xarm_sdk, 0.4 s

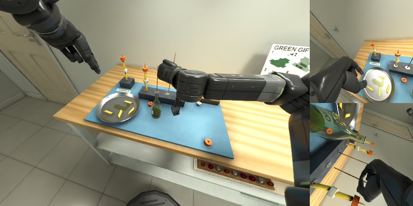R 580 -151 173, 78 -52 -34, 56 83 2, 0, tips 18 37 106, 19 51 108, 7 44 68, -10 41 60, -21 40 54. L 507 130 251, 9 -24 -97, -94 -34 0, 9, tips 15 -30 124, 15 -64 126, 7 -44 74, -10 -40 66, -21 -39 60. Base. Head -8 35. Camera 164 -12 406, 70 -11 -70, -14 -99 2
right.set_servo_cartesian([580.4, -151.5, 173.3, 176.0, 70.0, 141.9])
right.set_gripper_position(0)
right.move_thumb(17.5, 37.3, 106.2)
right.move_index(19.2, 50.6, 108.1)
right.move_middle(6.7, 43.5, 67.7)
right.move_ring(-10.2, 40.9, 59.9)
right.move_little(-21.2, 40.2, 54.3)
left.set_servo_cartesian([507.4, 129.6, 250.6, -180.0, -14.7, -70.1])
left.set_gripper_position(82)
left.move_thumb(14.7, -29.6, 124.1)
left.move_index(15.0, -64.0, 125.7)
left.move_middle(6.7, -43.7, 74.3)
left.move_ring(-9.6, -40.2, 66.2)
left.move_little(-21.1, -39.0, 59.8)
base.move(0.0, 0.0, 0.0)
head.move(-7.9, 35.0)

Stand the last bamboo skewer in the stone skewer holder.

right.set_servo_cartesian([587.4, -146.7, 157.0, 180.2, 72.8, 147.8])
right.move_thumb(17.6, 39.5, 105.7)
right.move_index(19.2, 48.1, 106.6)
right.move_middle(6.6, 43.5, 68.4)
right.move_ring(-10.4, 41.2, 59.7)
right.move_little(-20.7, 40.1, 54.2)
left.set_servo_cartesian([507.2, 129.4, 250.6, -179.9, -14.7, -70.1])
left.set_gripper_position(84)
left.move_thumb(14.8, -29.3, 124.2)
left.move_index(14.8, -64.2, 125.7)
left.move_little(-21.6, -39.0, 59.5)
